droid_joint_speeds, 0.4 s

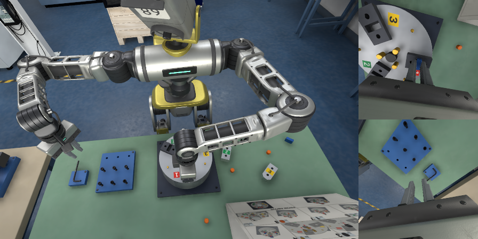R joints 79 98 -71 126 -84 96 -30, 289 -401 182, 0 0 -100, 86 -52 0, 20. L joints 94 14 -99 101 -87 81 -4, 378 -9 118, 0 -1 -100, 100 -2 0, 11. Torso joints 394. Base. Camera 610 -21 757, -59 0 -81, 9 99 -6

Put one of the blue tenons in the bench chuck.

[0.00, 0.00, 0.00, 0.00, 0.00, 0.00, 0.00, 0.82, 0.00, 0.00, 0.00, 0.00, 0.00, 0.00, 0.00, 0.76, 0.000, 0.000, 0.000, 0.000]
